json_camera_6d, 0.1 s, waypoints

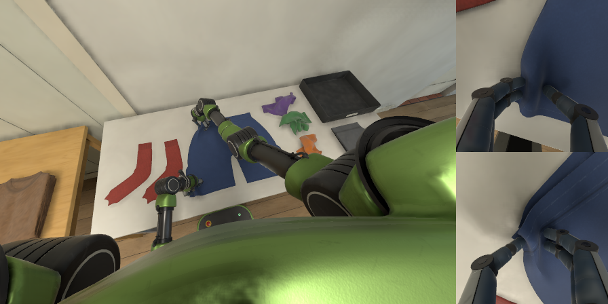R -174 -169 1002, 0 44 90, 90 38 -19, 28, tips 0 -19 145, 12 27 147, -12 26 147. L -184 198 824, -1 44 90, 82 -51 26, 29, tips 0 26 146, 12 -19 146, -12 -22 146. Base. Camera 845, 0 -44 -90
{"right": {"position": [-0.174, -0.169, 1.002], "rotation": [0.429, -0.811, 0.399, 0.904, 0.385, -0.189], "gripper": 0.028, "thumb": [0.000, -0.019, 0.145], "index": [0.012, 0.027, 0.147], "middle": [-0.012, 0.026, 0.147]}, "left": {"position": [-0.184, 0.198, 0.824], "rotation": [-0.573, -0.738, 0.357, 0.820, -0.513, 0.255], "gripper": 0.029, "thumb": [0.000, 0.026, 0.146], "index": [0.012, -0.019, 0.146], "middle": [-0.012, -0.022, 0.146]}, "base": [0.000, 0.000, 0.000]}

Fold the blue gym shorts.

{"right": {"position": [-0.174, -0.167, 1.005], "rotation": [0.442, -0.804, 0.397, 0.897, 0.396, -0.196], "gripper": 0.014, "thumb": [0.000, -0.012, 0.146], "index": [0.012, 0.019, 0.146], "middle": [-0.012, 0.018, 0.147]}, "left": {"position": [-0.185, 0.201, 0.826], "rotation": [-0.571, -0.738, 0.361, 0.821, -0.509, 0.258], "gripper": 0.007, "thumb": [0.000, 0.019, 0.146], "index": [0.012, -0.011, 0.147], "middle": [-0.012, -0.015, 0.147]}, "base": [0.000, 0.000, 0.000]}
